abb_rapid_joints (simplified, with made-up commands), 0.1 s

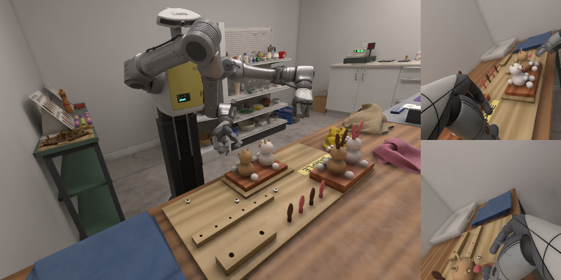R joints 112 7 -123 130 77 -104 -92, 512 -54 117, 90 -4 -43, -9 -99 -9, 12, tips 16 31 122, 18 71 123, 7 47 80, -11 44 71. L joints 20 76 -19 130 85 -50 8, 532 275 145, 1 -26 -97, -71 68 -19, 9, tips 17 -33 122, 18 -69 124, 7 -47 80, -11 -43 71. Torso joints 677. Base. Camera 1024 -452 441, -79 47 -39, 55 83 -9
T_ROB_R: MoveAbsJ [111.7,6.6,-123.4,130.2,77.0,-103.5,-91.8], v10, fine, tool0;
T_ROB_R: g_MoveTo 11.6;
T_ROB_R: Set_thumb [16.5,30.9,121.7];
T_ROB_R: Set_index [17.9,70.7,123.4];
T_ROB_R: Set_middle [7.2,46.8,79.6];
T_ROB_R: Set_ring [-10.8,43.7,71.1];
T_ROB_L: MoveAbsJ [20.2,75.6,-19.2,130.2,85.0,-50.0,7.8], v10, fine, tool0;
T_ROB_L: g_MoveTo 8.8;
T_ROB_L: Set_thumb [16.7,-32.7,122.3];
T_ROB_L: Set_index [17.9,-68.9,124.2];
T_ROB_L: Set_middle [6.6,-46.5,80.0];
T_ROB_L: Set_ring [-10.6,-43.4,71.1];
Set_torso [676.7];
Set_base [0.0,0.0,0.0];

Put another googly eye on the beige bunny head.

T_ROB_R: MoveAbsJ [114.0,13.2,-118.6,133.2,80.6,-99.8,-98.7], v300, fine, tool0;
T_ROB_R: g_MoveTo 11.9;
T_ROB_R: Set_thumb [16.7,30.7,121.5];
T_ROB_R: Set_index [17.9,70.9,123.3];
T_ROB_R: Set_middle [7.2,46.8,79.2];
T_ROB_R: Set_ring [-10.8,43.6,70.3];
T_ROB_L: MoveAbsJ [20.3,75.5,-19.3,130.3,84.9,-50.0,7.9], v10, fine, tool0;
T_ROB_L: g_MoveTo 8.7;
T_ROB_L: Set_thumb [16.1,-32.3,122.3];
T_ROB_L: Set_index [17.8,-68.5,124.0];
T_ROB_L: Set_middle [6.2,-46.9,79.8];
T_ROB_L: Set_ring [-10.6,-43.3,70.5];
Set_base [-0.1,0.0,0.0];
